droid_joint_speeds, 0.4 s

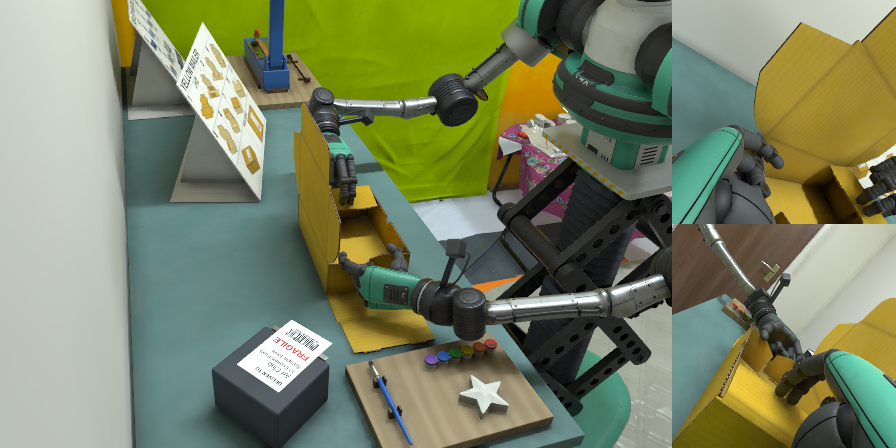R joints 37 17 -13 69 87 -84 -82, 538 -92 68, 8 50 -86, 2 86 50, 60, tips 16 4 125, 23 79 126, 7 79 125, -10 41 63, -21 40 57. L joints 27 35 -34 75 132 -38 -13, 550 95 67, -6 -98 -17, -100 7 0, 49, tips 21 -2 124, 15 -89 124, 6 -43 74, -10 -41 66, -21 -39 59. Torso joints 284. Base. Camera 866 864 689, -26 -79 -56, -96 29 4

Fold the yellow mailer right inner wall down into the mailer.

[-0.23, 0.10, -0.07, 0.47, -0.31, 0.31, -0.17, 0.48, -0.002, 0.007, 0.000, 0.000, -0.008, -0.001, 0.000, -0.007, -0.001, 0.000, 0.000, 0.000, 0.000, 0.000, 0.000, 0.00, 0.00, 0.00, -0.01, 0.00, 0.00, 0.00, 0.49, -0.010, -0.005, 0.002, 0.000, 0.000, 0.000, 0.000, 0.000, 0.000, 0.000, 0.000, 0.000, 0.000, 0.000, 0.000, 0.001, 0.000, 0.000, 0.000]
